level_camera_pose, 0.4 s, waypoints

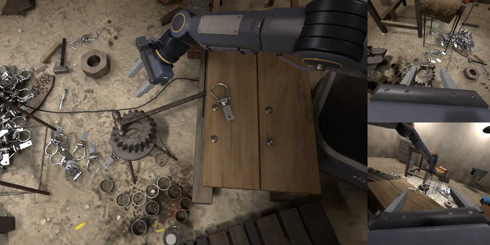R 406 540 640, -87 7 -48, -47 -39 79, 110. L -174 643 366, -71 66 -26, -34 1 94, 59. Camera 1142, -6 93 36, 100 6 0
R602635410413507452453461579110 L456661342429566474466501594059

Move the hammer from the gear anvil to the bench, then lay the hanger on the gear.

R602644410413507452453461579110 L456670341429566474466500594059
